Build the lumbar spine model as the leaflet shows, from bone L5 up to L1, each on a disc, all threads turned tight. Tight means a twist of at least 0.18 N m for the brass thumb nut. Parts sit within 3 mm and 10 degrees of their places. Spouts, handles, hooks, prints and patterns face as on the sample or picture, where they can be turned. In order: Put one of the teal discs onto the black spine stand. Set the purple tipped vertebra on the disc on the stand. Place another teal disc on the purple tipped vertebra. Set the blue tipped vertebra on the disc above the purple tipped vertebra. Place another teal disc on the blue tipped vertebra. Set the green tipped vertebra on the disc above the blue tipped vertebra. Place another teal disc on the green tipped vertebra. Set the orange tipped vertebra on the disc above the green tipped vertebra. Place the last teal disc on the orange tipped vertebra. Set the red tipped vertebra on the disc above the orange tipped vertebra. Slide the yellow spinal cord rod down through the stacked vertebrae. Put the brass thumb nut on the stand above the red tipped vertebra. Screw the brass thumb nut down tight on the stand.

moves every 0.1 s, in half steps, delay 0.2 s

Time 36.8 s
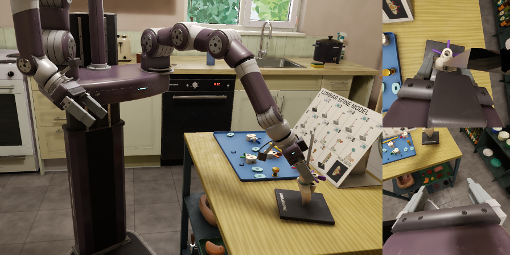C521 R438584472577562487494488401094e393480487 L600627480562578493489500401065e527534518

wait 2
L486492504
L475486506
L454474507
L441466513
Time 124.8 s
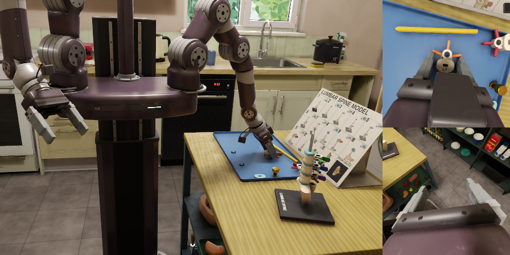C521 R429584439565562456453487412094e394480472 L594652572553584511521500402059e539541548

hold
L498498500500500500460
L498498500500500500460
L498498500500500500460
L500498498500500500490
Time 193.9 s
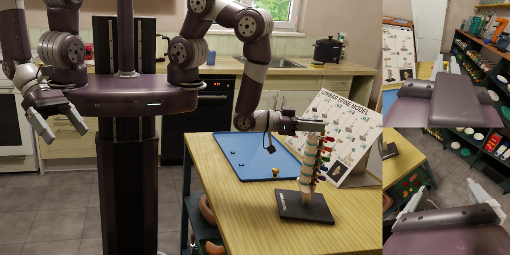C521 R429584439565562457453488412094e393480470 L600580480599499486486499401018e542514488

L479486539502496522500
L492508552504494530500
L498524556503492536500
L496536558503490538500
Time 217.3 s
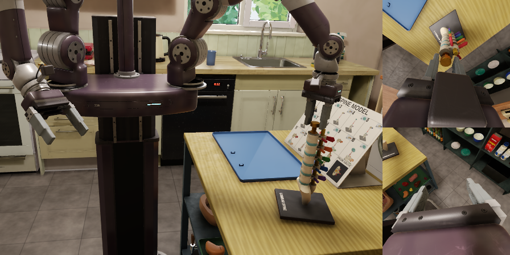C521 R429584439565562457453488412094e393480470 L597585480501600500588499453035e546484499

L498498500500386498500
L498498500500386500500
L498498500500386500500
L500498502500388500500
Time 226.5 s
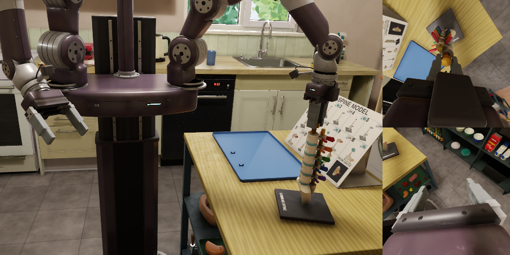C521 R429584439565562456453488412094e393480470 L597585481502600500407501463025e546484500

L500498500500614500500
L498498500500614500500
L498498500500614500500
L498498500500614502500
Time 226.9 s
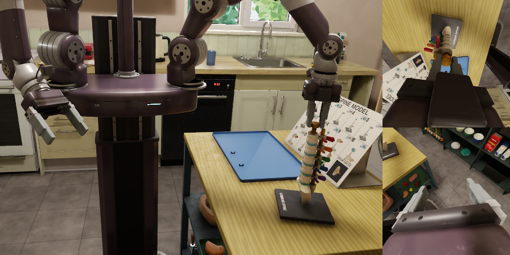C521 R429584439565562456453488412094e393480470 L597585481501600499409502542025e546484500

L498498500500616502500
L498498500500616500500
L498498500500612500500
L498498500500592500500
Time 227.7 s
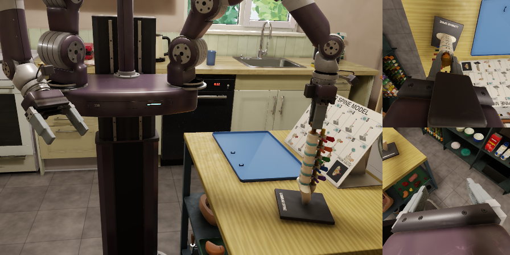C521 R429584439565562456453488412094e393480470 L597585480501600500509500600025e546484499

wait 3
L496498502
hold
hold
L496498502500478500510
L496498502500452500500
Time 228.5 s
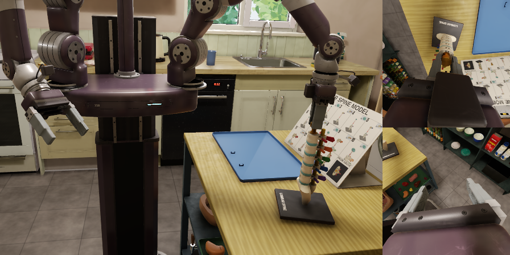C521 R429584439565562457453488412094e393480470 L597585480501600500510500599025e546484499

L496498502500420500500
L498498500500398500500
L498498500500388500500
L500498500500386500500
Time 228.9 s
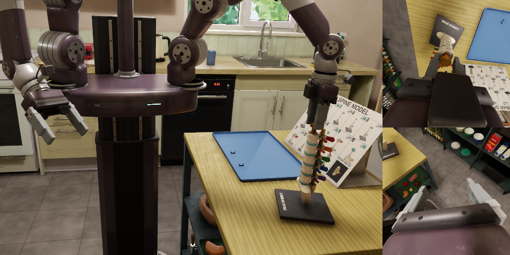C521 R429584439565562457453488412094e393480470 L597585481501600500469501595036e546484500

L500498500500386500500
L498498500500386500500
L498498502502386500500
L498498502502384500500
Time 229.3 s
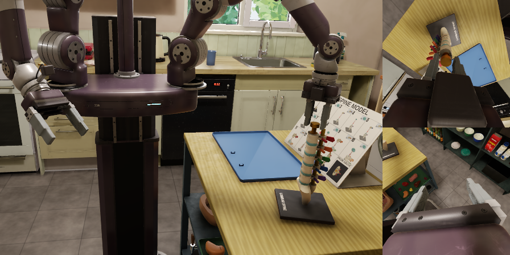C521 R429584439565562457453488412094e393480470 L597585480501600499406501533036e546484500

L498498500500384500500
L498498500500386500500
L498498502500386500500
L498498502500386500500
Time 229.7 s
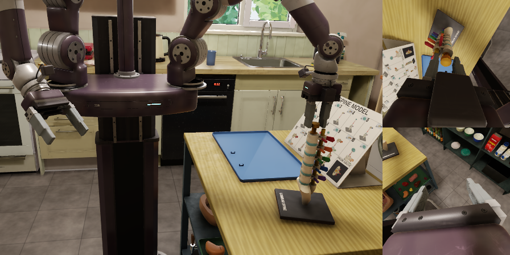C521 R429584439565562457453488412094e393480470 L597585480501600499412501453036e546484500

L498498500500386500500
L498498500500386500500
L498498500500386500500
L498498502500386500500
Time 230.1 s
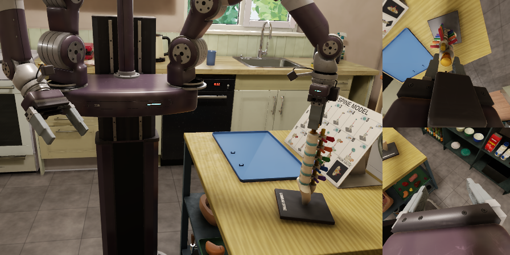C521 R429584439565562456453488412094e393480470 L597585480501600499474500403036e546484500

L498498502500386500500
L498498502500384500500
L498498500500384500500
L498498500500386500500
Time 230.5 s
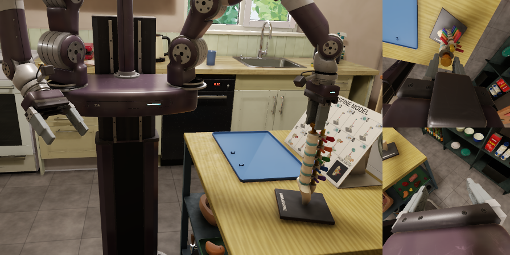C521 R429584439565562457453488412094e393480470 L597585481501600500553499415036e546484500

L498498500500386500500
L498498502500386498500
L498498502500386498500
L498498500500386500500
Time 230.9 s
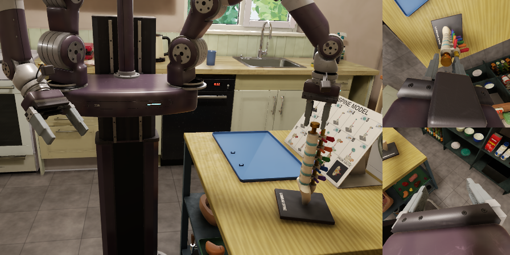C521 R429584439565562457453488412094e393480470 L597585480501600500598499482036e546484500

L498498500500386500500
L498498500500388500500
L498498502500408500500
L498498502500436500464
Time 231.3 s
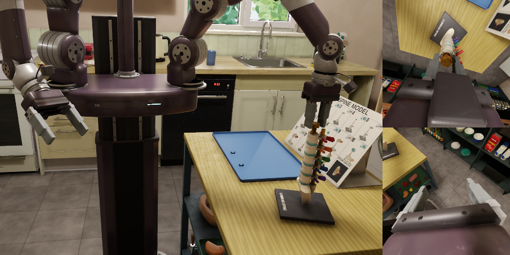C521 R429584439565562457453488412094e393480470 L597585480501600500586499551036e546484499

L498498500500486500500
L498498500500534500500
L498498500500578500500
L498498500500602500500
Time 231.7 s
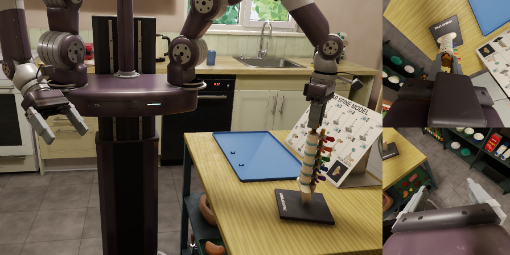C521 R429584439565562456453488412094e393480470 L597585481501600500567500575025e546484500

L498498500500612500500
L498498500500614500500
L498498500500616500500
L498498500500614500500
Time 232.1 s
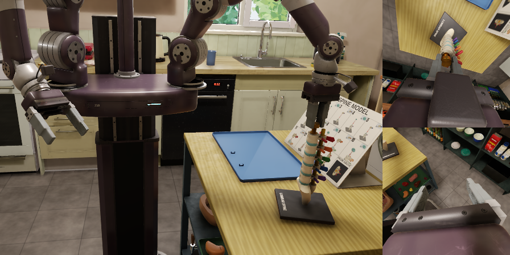C521 R429584439565562456453487412094e393480470 L597585481501600500600499502025e546484499

L498498500500614500500
L496498500500614500500
L496498500500616500500
L496498500500610500500
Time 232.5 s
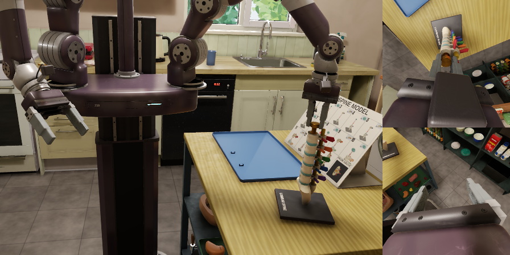C521 R429584439565562456453487412094e393480470 L597585481502600500569499428025e546484499

L496498500500584500500
L496498500500556500500
L496498500500542500500
L496498502500538500500
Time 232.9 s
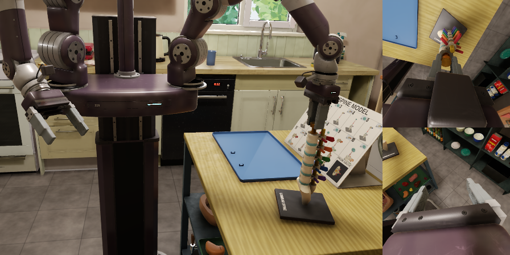C521 R429584439565562456453487412094e393480470 L597585480502600500515500401025e546484499

L496498502500538500500
L496498502500542500500
L496498502500568500500
L496498502500596500500
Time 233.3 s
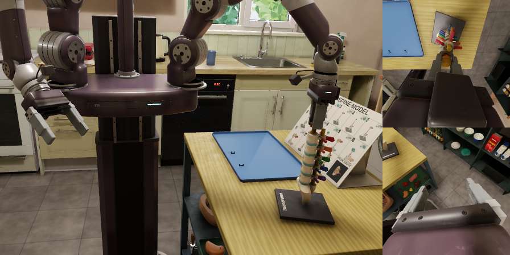C521 R429584439565562457453488412094e393480470 L597585480502600500490500401025e546484500

L496498502500610500500
L496498502500614500500
L496498502500614502500
L496498502500614502500
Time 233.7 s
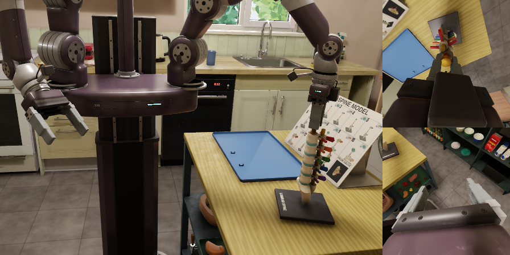C521 R429584439565562457453488412094e393480470 L597585480502600499430501429025e546484500

L496498502500616500500
L496498502500610500500
L498498502500584500500
L498498502500492500500
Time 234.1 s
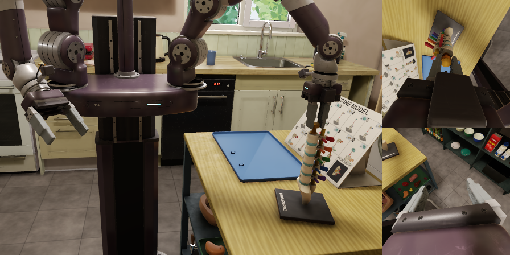C521 R429584439565562457453488412094e393480470 L597585480501600499400501503025e546484500

hold
hold
hold
hold
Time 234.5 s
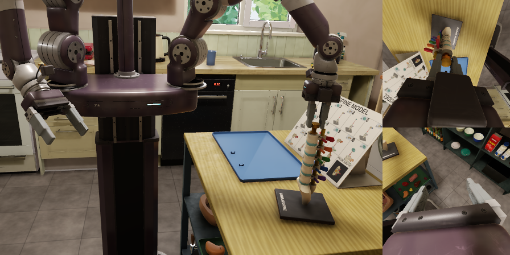C521 R429584439565562457453488412094e393480470 L597585480501600499400501509025e546484500

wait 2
L498498502500504500500
L498498502500508500500
L498498502500512500500
L498498502500512500500
hold
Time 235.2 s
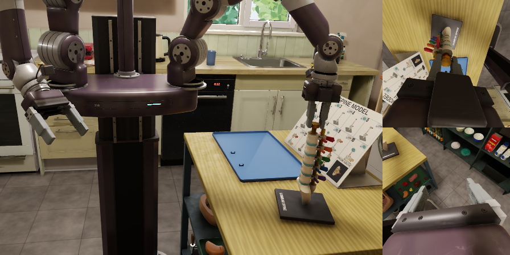C521 R429584439565562457453488412094e393480470 L597585480501600499401501512025e546484500

hold
L498498502500510500500
L498498502500516500500
L498498502500520500500
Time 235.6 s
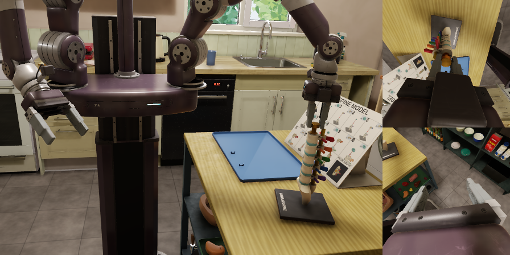C521 R429584439565562457453488412094e393480470 L597585480501600499401501516025e546484500

L498498502500518500500
L498498502500512500500
hold
hold
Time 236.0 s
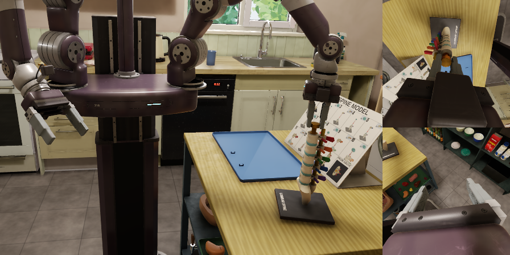C521 R429584439565562457453488412094e393480470 L597585480501600499404501527025e546484500

L498498502500502500520
hold
hold
hold
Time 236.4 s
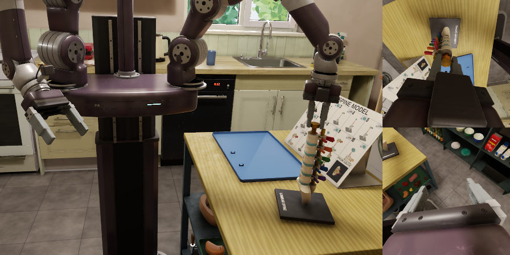C521 R429584439565562457453488412094e393480470 L597585480501600499404501528045e546484500

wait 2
L496488502500500498505
L490476501500502498517
L478462494500504500500
L465456486500508502511
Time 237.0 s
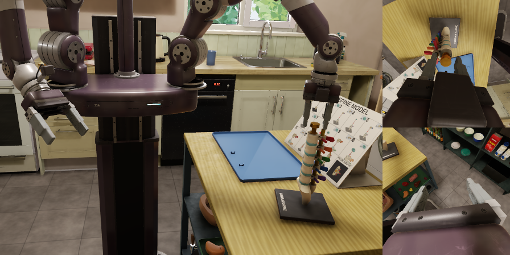C521 R429584439565562457453488412094e393480470 L597584480502600499404502529062e545483500

L450458464500516500500
L438468444500522500510
L430474433500526500500
L431476431500528500508
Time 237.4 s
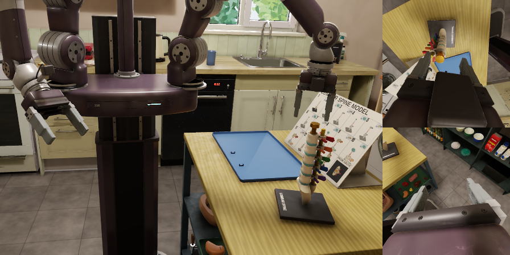C521 R429584439565562456453487412094e393480470 L587576473502600499408502539083e536477499

L436480435500528502500
L444482444500524502503
L459486461500516502500
L474492476500510502500
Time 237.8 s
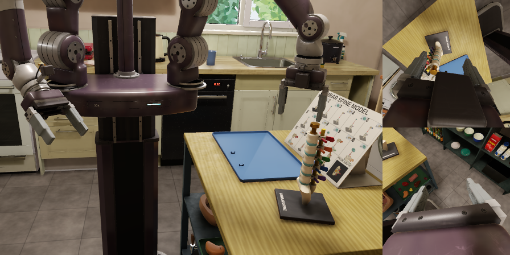C521 R429584439565562456453488412094e393480470 L575572461502600499416502554094e528474495

L487496489
hold
hold
hold
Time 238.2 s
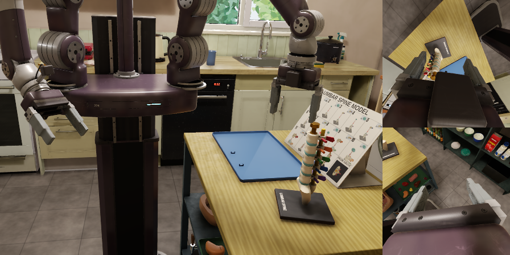C521 R429584439565562457453488412094e393480470 L570570456501600499419501559094e527474494

hold
hold
hold
hold
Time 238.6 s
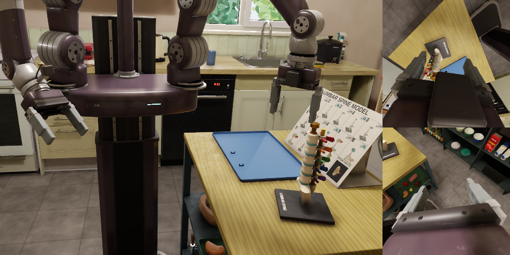C521 R429584439565562457453488412094e393480470 L570570457501600499419501559094e527474494

hold
hold
hold
hold
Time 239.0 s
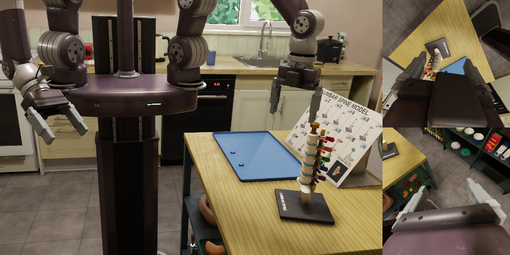C521 R429584439565562457453488412094e393480470 L570570456501600499419501559094e527474494

done
